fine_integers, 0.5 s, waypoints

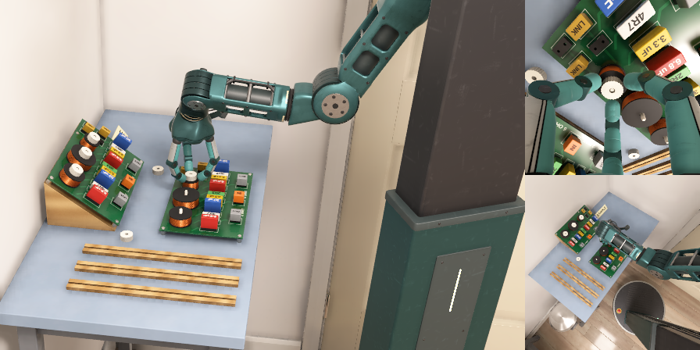R 317 367 53, 0 -1 -100, -100 10 0, 30, tips 0 -23 152, 20 12 153, -20 12 152. Base. Camera -1089 795 949, 79 -33 -52, -35 -93 7
31724,36693,5254,21079,-23235,55,2989,0,-2304,15214,2007,1159,15258,-2037,1176,15239,0,0,0

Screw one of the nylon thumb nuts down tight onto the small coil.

31768,36640,5098,26413,-17033,59,812,0,-1904,15214,1507,859,15258,-1637,976,15239,0,-1,0
